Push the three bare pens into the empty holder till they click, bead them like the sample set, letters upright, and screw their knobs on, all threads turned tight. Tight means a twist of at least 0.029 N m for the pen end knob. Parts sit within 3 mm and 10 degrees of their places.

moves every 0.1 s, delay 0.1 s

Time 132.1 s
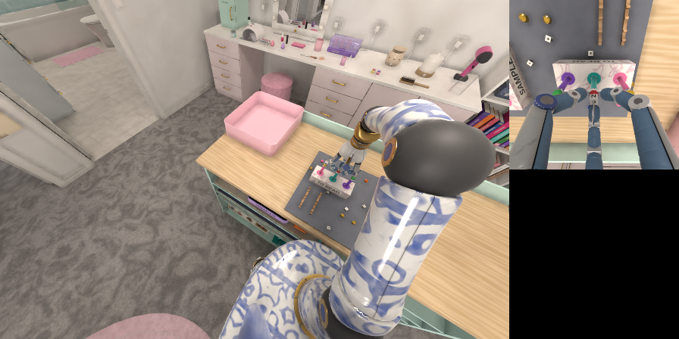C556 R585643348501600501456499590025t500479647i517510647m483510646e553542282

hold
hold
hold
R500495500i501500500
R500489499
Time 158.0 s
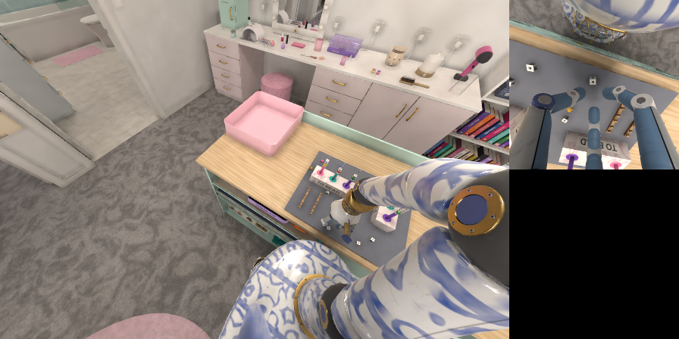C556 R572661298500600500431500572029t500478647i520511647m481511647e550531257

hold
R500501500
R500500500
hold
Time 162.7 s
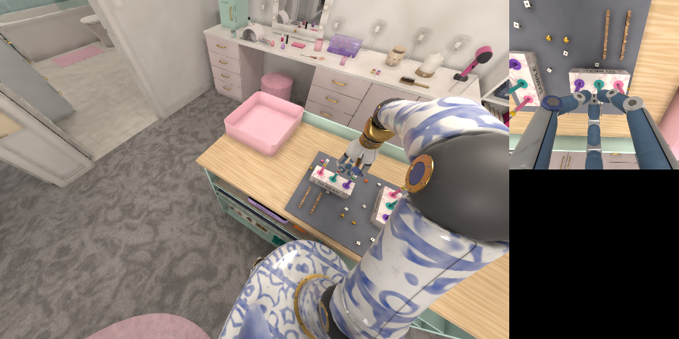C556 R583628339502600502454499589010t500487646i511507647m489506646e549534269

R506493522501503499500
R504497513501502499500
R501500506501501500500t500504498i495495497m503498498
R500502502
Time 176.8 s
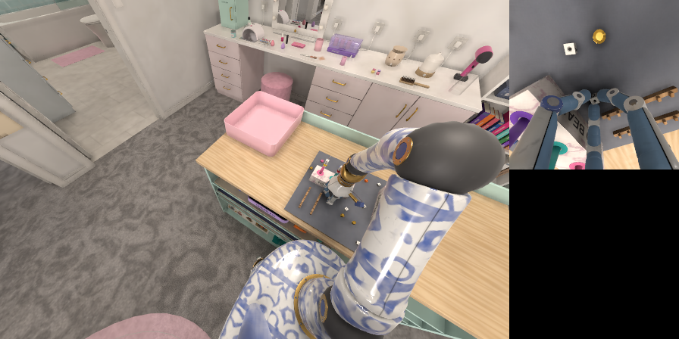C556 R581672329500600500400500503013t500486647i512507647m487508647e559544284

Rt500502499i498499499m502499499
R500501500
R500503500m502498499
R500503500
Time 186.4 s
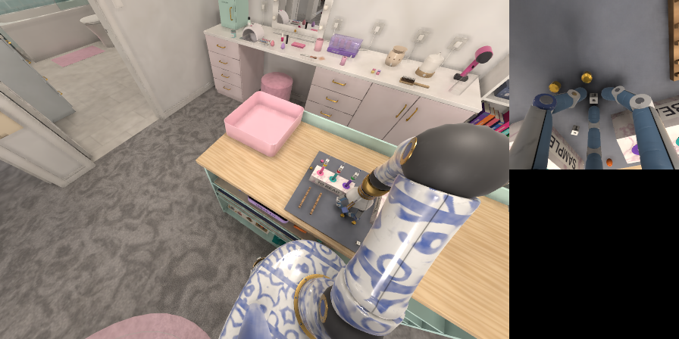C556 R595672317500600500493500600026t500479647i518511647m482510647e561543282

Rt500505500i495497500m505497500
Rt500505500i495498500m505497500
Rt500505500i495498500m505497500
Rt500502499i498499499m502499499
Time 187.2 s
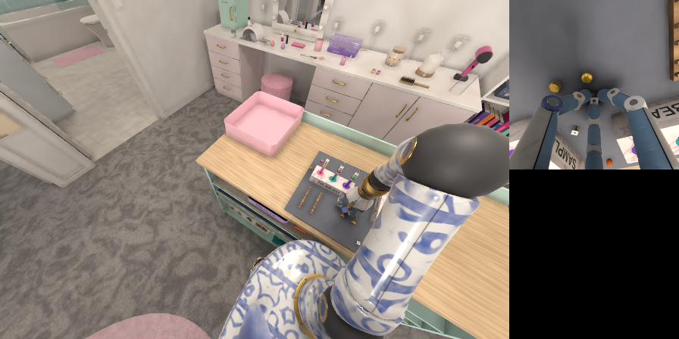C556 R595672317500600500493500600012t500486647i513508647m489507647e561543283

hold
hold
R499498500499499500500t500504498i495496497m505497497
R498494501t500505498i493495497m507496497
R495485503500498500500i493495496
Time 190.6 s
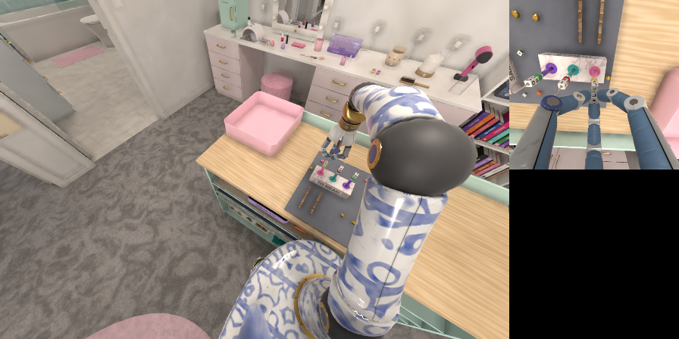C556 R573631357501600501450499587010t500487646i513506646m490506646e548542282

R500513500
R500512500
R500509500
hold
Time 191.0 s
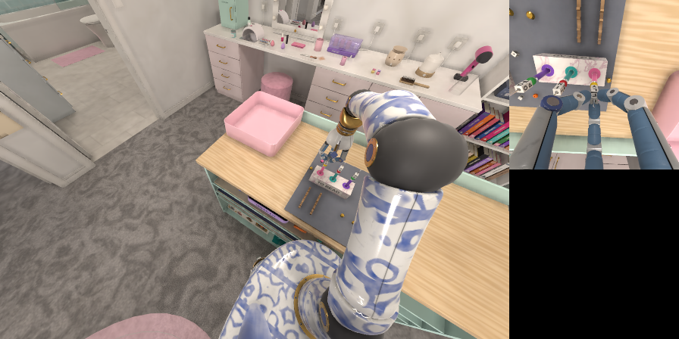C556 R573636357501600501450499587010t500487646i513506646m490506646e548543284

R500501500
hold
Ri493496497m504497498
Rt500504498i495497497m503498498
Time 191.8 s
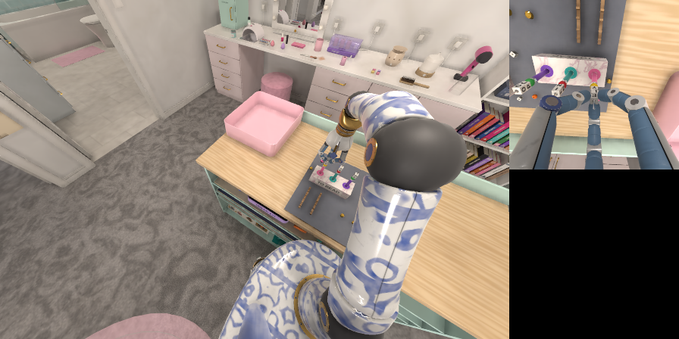C556 R573637357501600501450499587012t500486646i513507646m489506646e548543284

Rt500497500i502501500m498501500
Rt500494500i505503500m494504500
Rt500494500i505503500m492504500
hold
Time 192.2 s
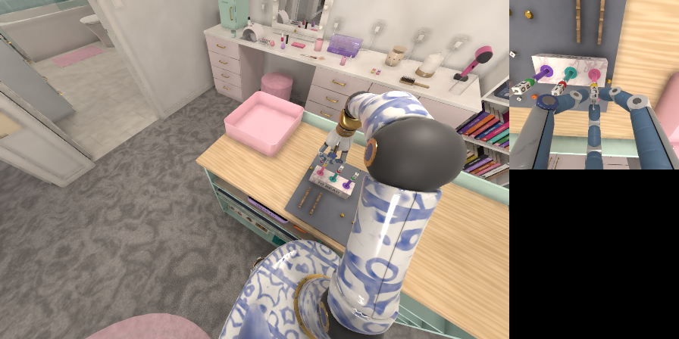C556 R573637357501600501450499587018t500482646i516508646m487508646e548543284

Ri502502500
R500499500
R500495500
R501489499
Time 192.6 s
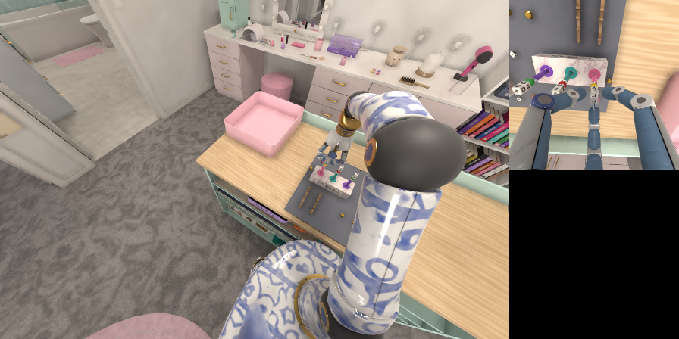C556 R573637357501600501450499587028t500478646i519511646m481511646e548543284

R505484499500502500500
R511480498500505500500
R522480497500510500500
R532481495500514500500
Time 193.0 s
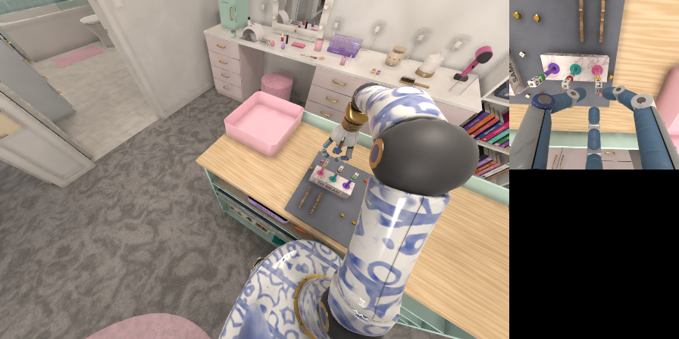C556 R576629356501600502454499589029t500478646i520511646m481511646e549542282

R542485494500518501500
R548490493500521501500
R551497492500522500500e514509511
R550502492500523500500
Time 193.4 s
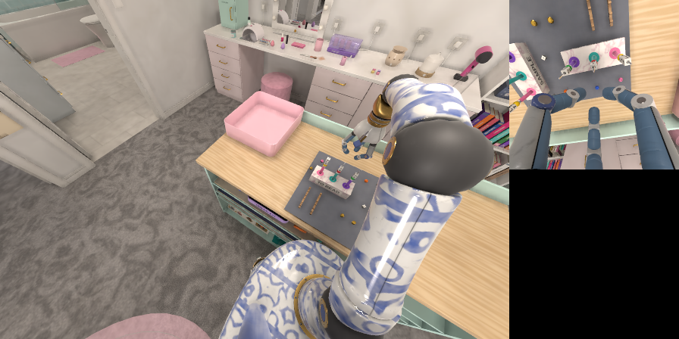C556 R594624354500600501480499598029t500478646i520511646m481511646e554543283

R546510493500523500500
R543519494500523500500
R540529494500523500500
R536536495500523500500
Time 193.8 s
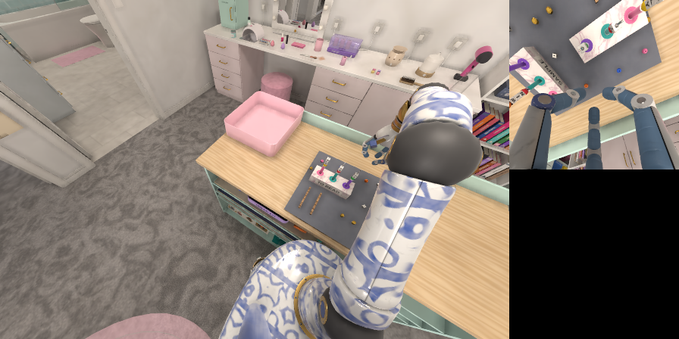C556 R613630351500600501514499599029t500478646i519511646m481511646e561548289

R535540495500523499500
R535541495500523499500
R534541495500523500500
R534540495501522500500
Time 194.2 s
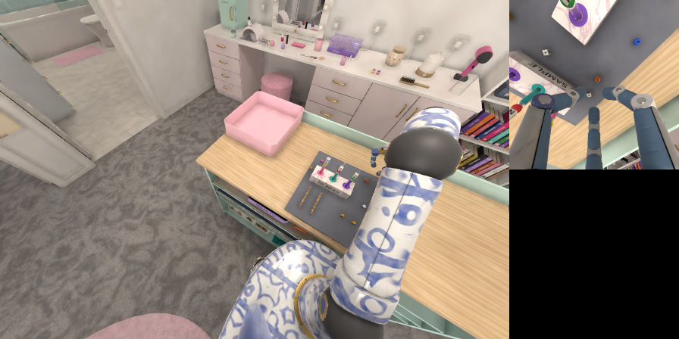C556 R628647349500600500546500589029t500478646i519511646m481511646e570558296

R530535496501520499500
R525529496500517499500
R518521497500512499500
R512514498501508500500
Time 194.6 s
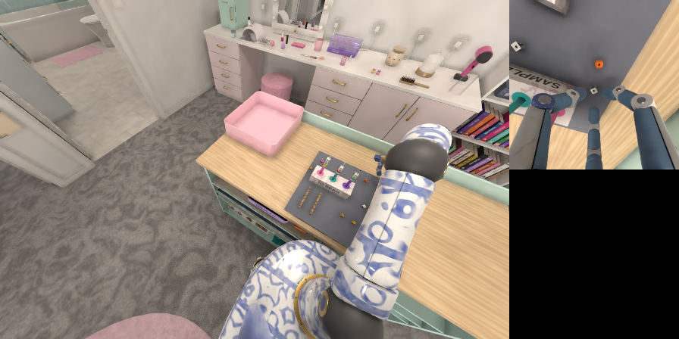C556 R640661347500600499568501573029t500478646i519511646m481511646e579569301

R506506499
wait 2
R499500500
hold
R500503500
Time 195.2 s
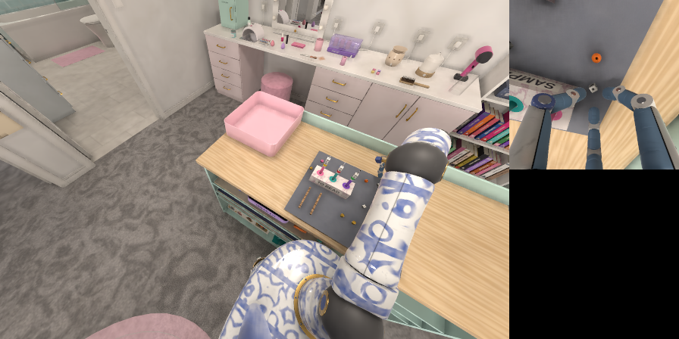C556 R642663347500600500572500569029t500478646i519511646m481511646e581572301

R500507500
R499512499
R499514499
R499514500500501500500
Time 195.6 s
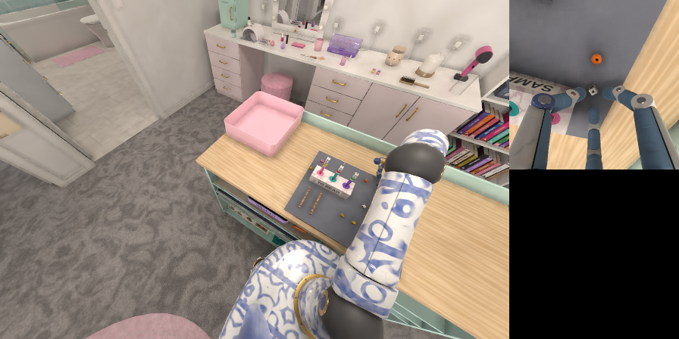C556 R642666347500600500572500570029t500478646i519511646m481511646e582573302

R500512500
R500508500
R500505499
hold
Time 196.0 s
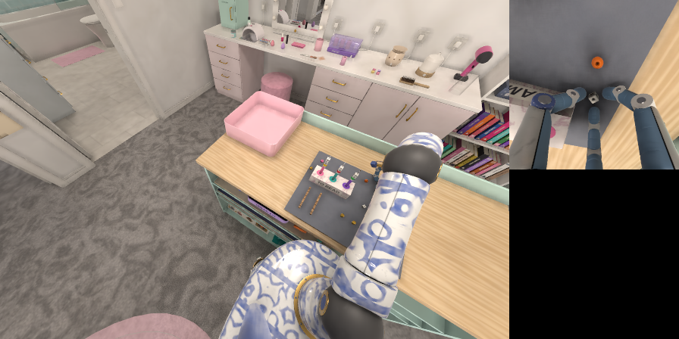C556 R642671347500600500573500569029t500478646i519511646m481511646e582575303

hold
R500500500
hold
Rt500502500i498499500m502499500
Rt500504500i496498500m504498500
hold
Rt500504500i496498500m504498500
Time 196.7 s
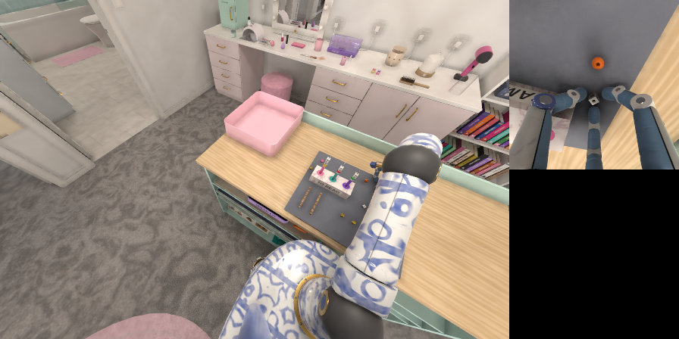C556 R642672347500600500573500569027t500479646i519511646m481511646e582575303

Rt500504500i496498500m504498500
Rt500504500i496498500m504498500
Rt500504500i496497500m504498500
Rt500504500i496497500m504497500
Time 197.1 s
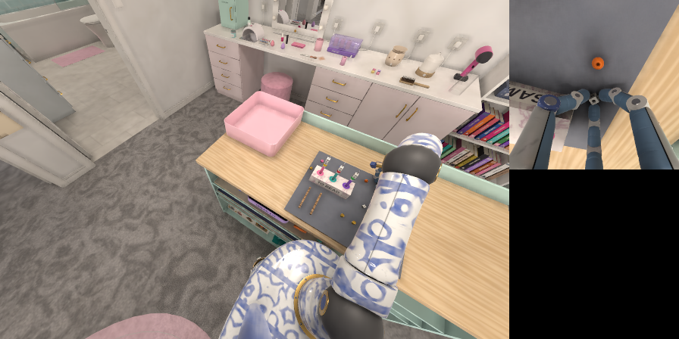C556 R642672347500600500573500569016t500485646i514508647m486508646e582575303

Rt500499500i496497500m499500500
Rt500501499i499499499m501499499
Ri499500499m502498499
R500502500e497503503
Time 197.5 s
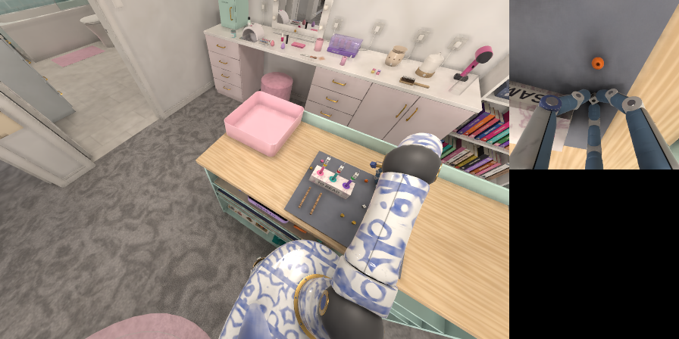C556 R642672347500600500573500569012t500485646i511506647m487508647e582575303

R500503500
hold
hold
R499499500t500505499i495497498m505497498
R499495500t500506498i494496497m507496496
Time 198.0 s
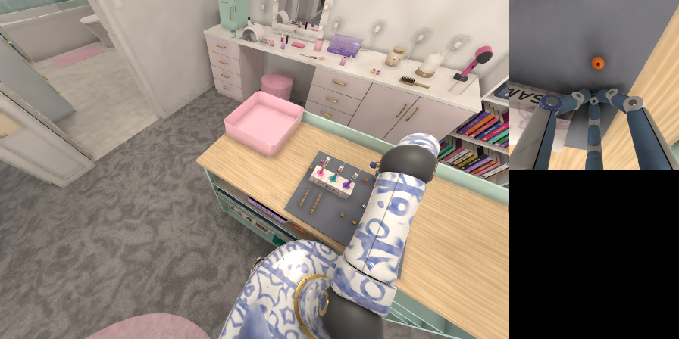C556 R642672347500600500573500569012t500486646i511506646m488507647e582576304

R499487500500499500500m507495496
R497480500t500504498i496497498
R490474500500497500500i497498498m504496497
R483468501500494500500
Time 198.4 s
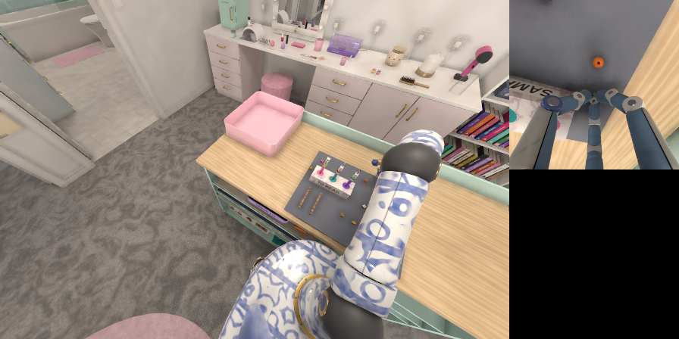C556 R641666347500600500572500570010t500486646i510505646m489507646e580573303

R475465501499490500500
R468464501499488500500i496498498
R463463501499486500500i495498498m505495497
R460462500500485500500t500505498m506495497
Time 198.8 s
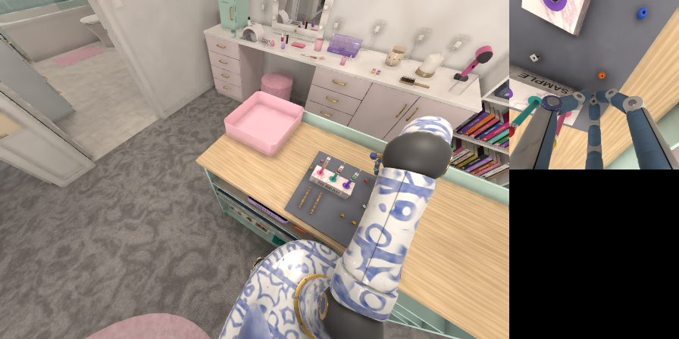C556 R632654347500600500562500578010t500486646i511506646m488508646e572562299

R459463501500485500500m507494497
R459463501499485500500
R459464502499485500500i495497497
R458466501499485501500
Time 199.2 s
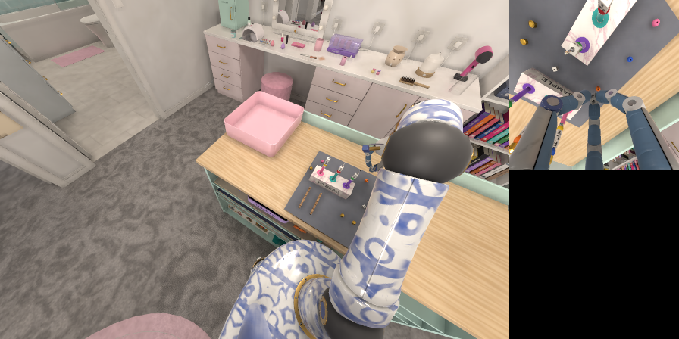C556 R612636347501600500541499591010t500486646i510506646m488507647e561550290

R457472501499485501500
R456479501499486500500
R460488502499488500500e482490488
R466495501499490501500t500504498i498499499m504496497e485494492
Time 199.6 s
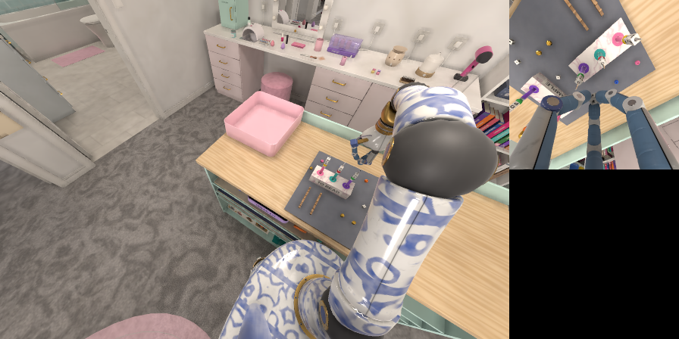C556 R594625348502600500521499598010t500486647i510505646m488507647e553542282

R476501501499493501500
R486503500500496500500
R493503500500498500500
R498502500
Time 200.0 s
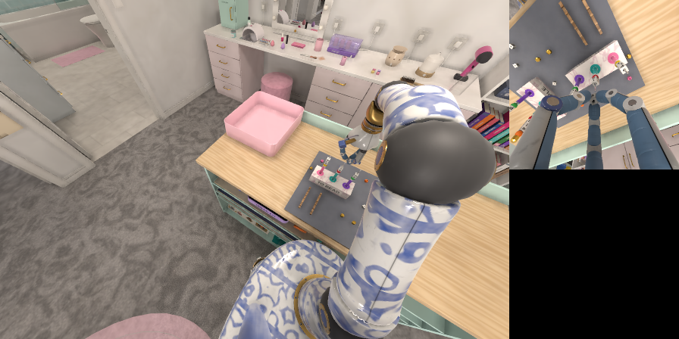C556 R585626348502600500512500599010t500486646i510506646m488507646e548540279

hold
hold
hold
R500502500
R500504501
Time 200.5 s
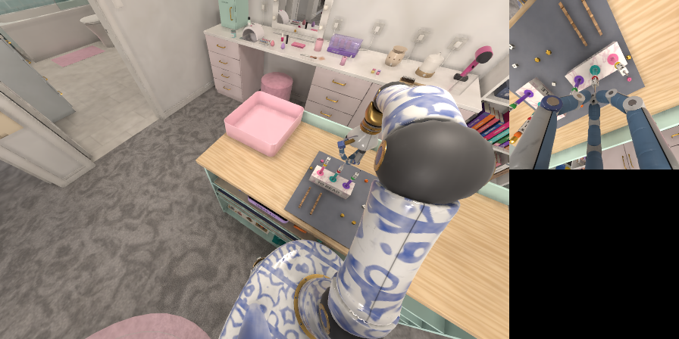C556 R585626348501600500512500599010t500486646i510506646m488507646e548540279

R500507501
R500508500
R500508500
R500509500
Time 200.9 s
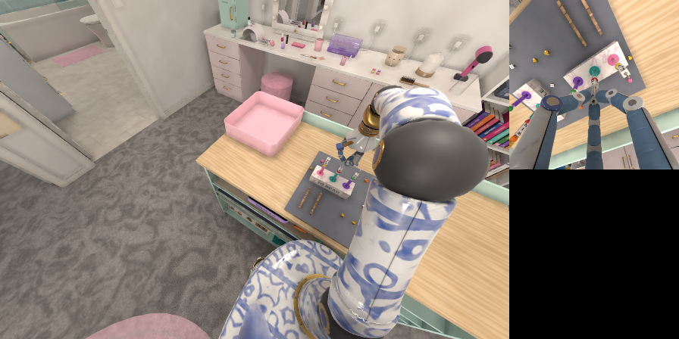C556 R585629348501600499512500599010t500486646i510506646m488507646e548540280

R500512500
R500515500
R500514500
R500511500
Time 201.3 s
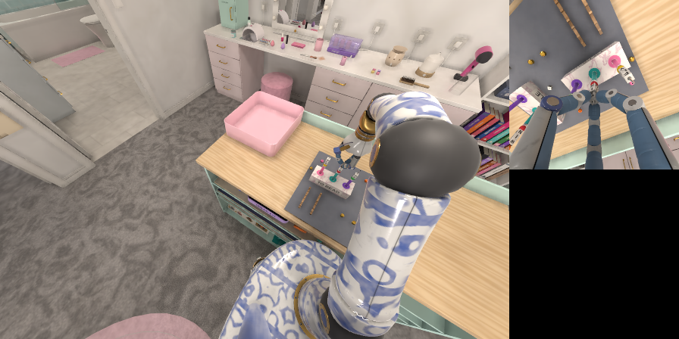C556 R585635348501600499512500599010t500486646i510506646m488507646e548541282

Rt500505498i499499499m505495497
hold
R500500499
hold
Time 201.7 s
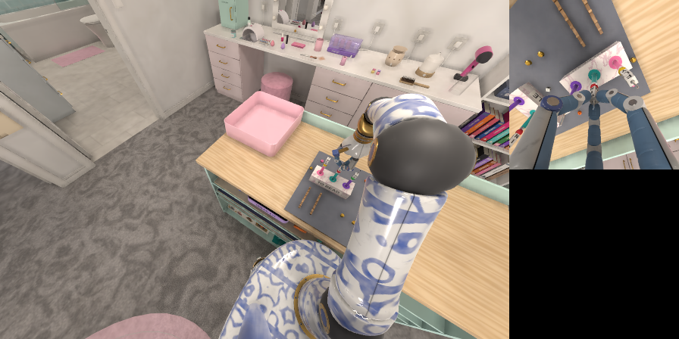C556 R585637348501600500512500599011t500487646i511506646m488507646e548542283

hold
Rt500503499i498499500m504496498
Rt500501500i499500500m501499500
Rt500499500i501500500m499500500
Rt500499500i501501500m499501500
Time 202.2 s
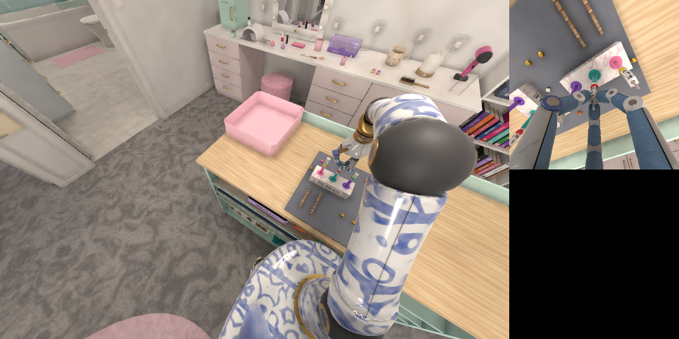C556 R585637348501600500512500599011t500486646i511506646m488507647e548542283

Rt500498500i502501500m498501500
Rt500497500i503502500m498501500
Rt500495500i505503500m496502500
hold
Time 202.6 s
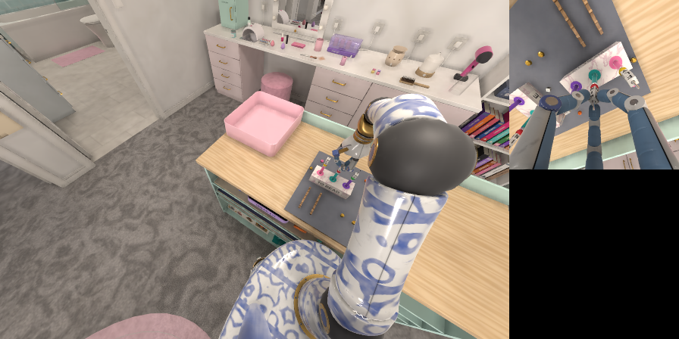C556 R585637348501600500512500599015t500484647i512507646m486509647e548542283

hold
hold
R500499500i501501500m499500500
R500494500
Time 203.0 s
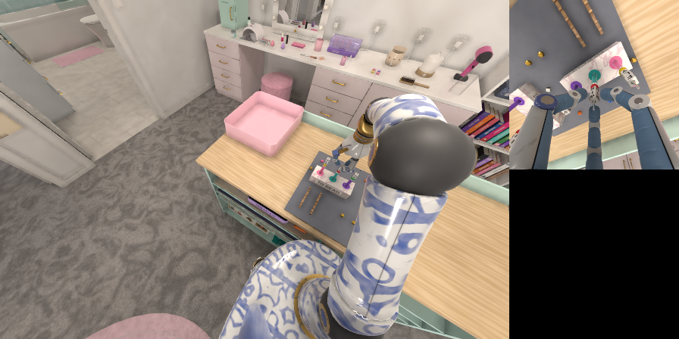C556 R585637348501600500512500599023t500480647i517509646m483510647e548542283

R501489499
R502484495
R503481488
R505481477500502501500
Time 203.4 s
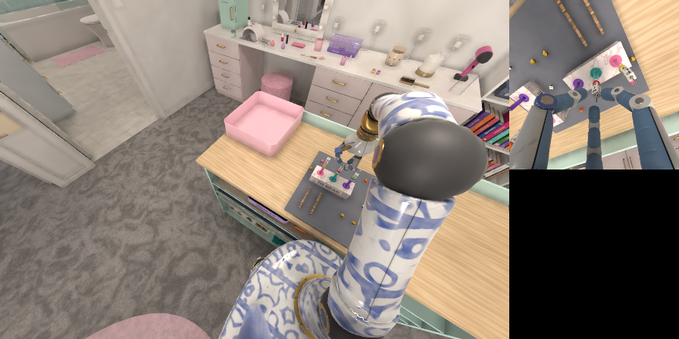C556 R586632347501600500512500599024t500480647i517510646m482510647e548541281

R509485467500503501500
R513495461500503500500
R516505460500503500500
R520516465499503500500
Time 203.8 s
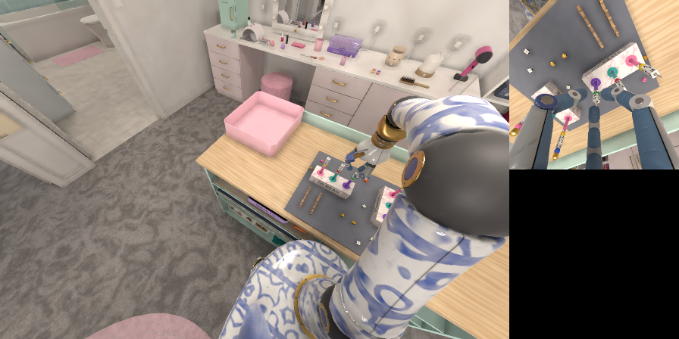C556 R589627335501600500515500599024t500480647i517510646m482510647e549535270

R523526474499504500500
R526535483499504500500
R528541489500504500500
R529545492500503500500
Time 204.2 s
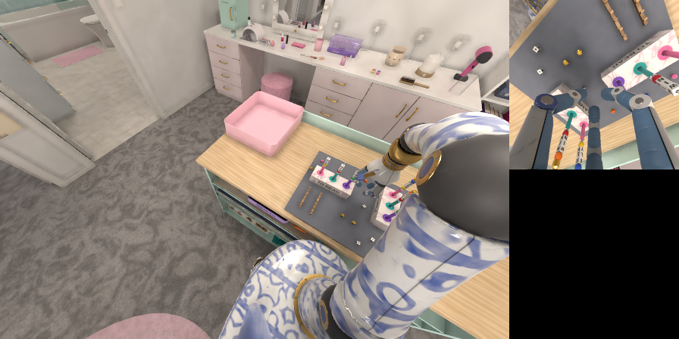C556 R600639323500600500521500598024t500480647i517510646m482510647e553535269

R529545493500503500500e518519531
R526540494500503500500
R522533495501503500500
R515524496
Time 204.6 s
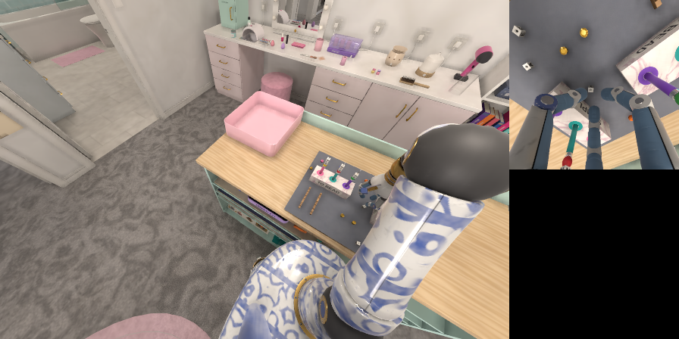C556 R611658320500600499526501597024t500480647i517510646m482510647e560542281

R510515498500501499500
R505507499500501499500
hold
R500500499
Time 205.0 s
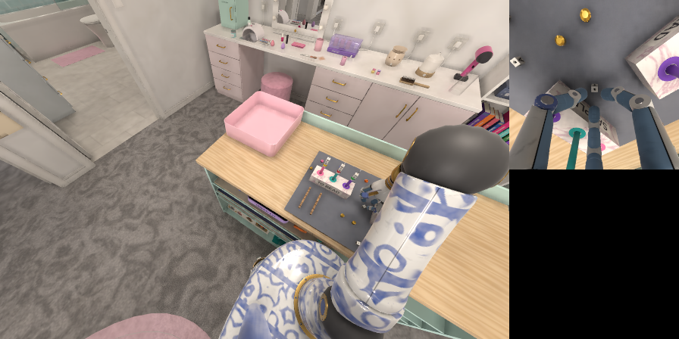C556 R615663319500600500528500596024t500480647i517510646m482510647e565546285

hold
hold
R500503501
R500507501
R500511501
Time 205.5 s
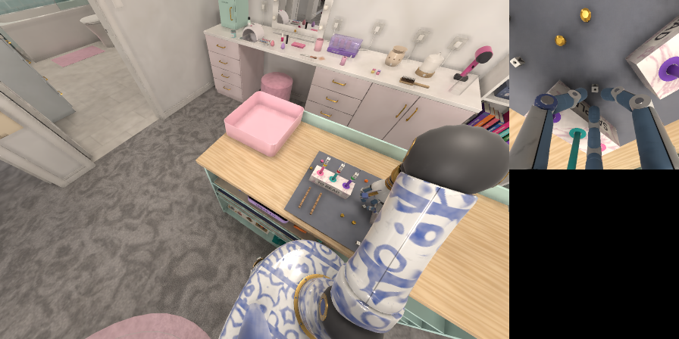C556 R615664319500600500528500596024t500480647i517510646m482510647e565546285

R499514501
R499514501500499500500
R500513500
R500508500
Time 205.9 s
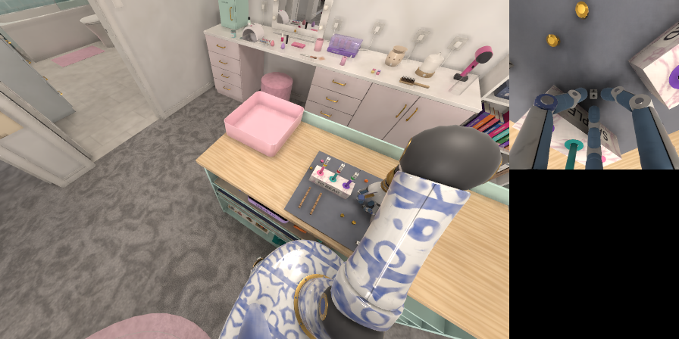C556 R615669320500600500527500596024t500480647i517510646m482510647e567549288

R500504500
R500502500
hold
hold
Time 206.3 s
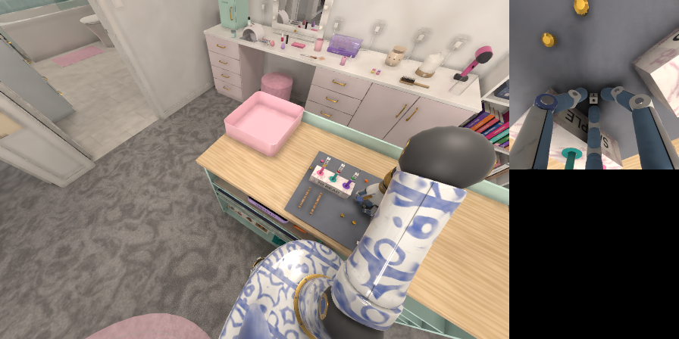C556 R615672320500600500527500596024t500480647i517510646m482510647e568550289

hold
Rt500505500i496498500m505497500
hold
Rt500505500m505497500
Rt500505500i496498500m505497500
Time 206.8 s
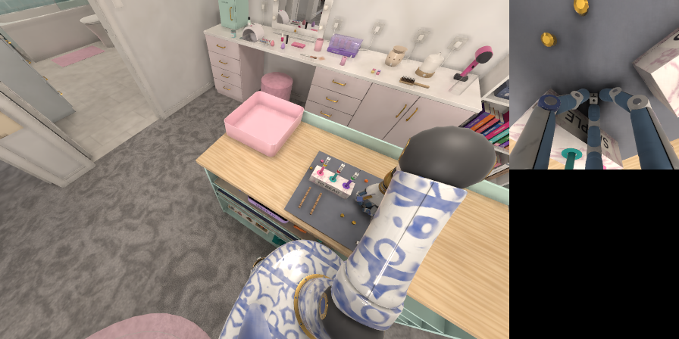C556 R615672320500600500527500596018t500483647i515509646m485509647e568550289

Rt500505500i496498500m505497500
Rt500503500m505497500
Rt500501499i499499499m502499498
hold
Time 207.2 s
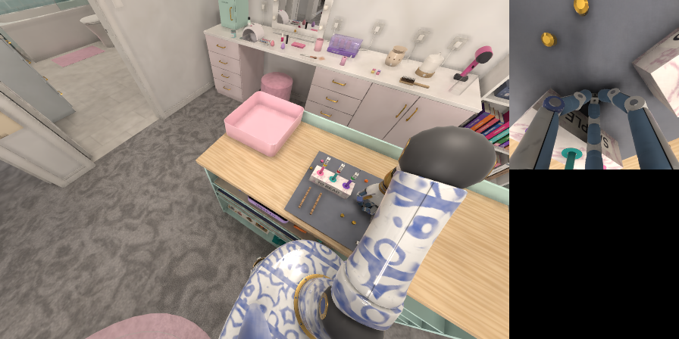C556 R615672320500600500527500596012t500487648i513508647m489507648e568550289

R500501500
R500503500
R500503500
hold
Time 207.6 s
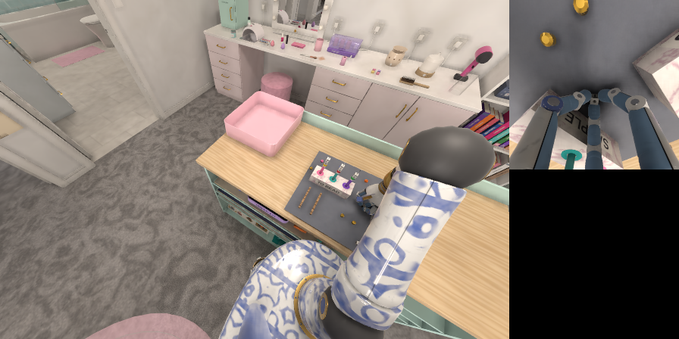C556 R615672320500600500527500596012t500487647i513508646m489507646e568550289

hold
R500498500t500504499i495497498m505497498
R499494500t500505498i493496497m507496497
R499486500
R499479501500498500500m506497497
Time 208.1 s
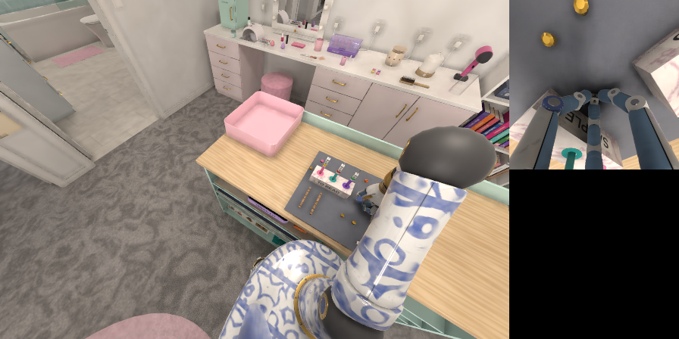C556 R615671320500600500527500596011t500487647i513508646m489506646e568550288

R497470504500494500500
R494463507500489500500i494496496
R491456510500483500500
R489453512500478499500e485484481
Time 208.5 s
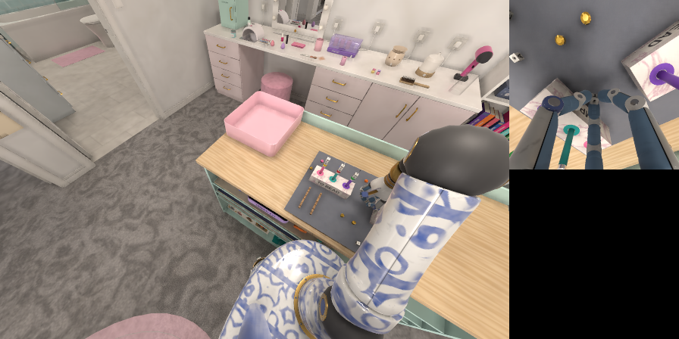C556 R614659321500600500518500598010t500487647i512508646m489506646e564544283

R487452515500476499500e485486482
R485452518500474499500
R483456521500474499500
R480460524499475500500
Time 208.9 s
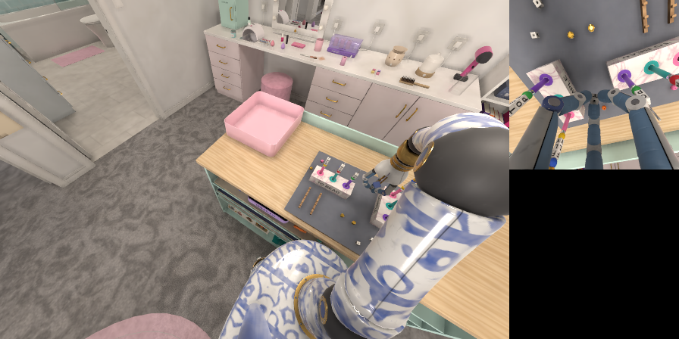C556 R608639327502600501484499599010t500487647i512507646m490506646e558538274

R480471524499478500500
R482481522500482500500
R486490517500488500500
R491497510500493500500
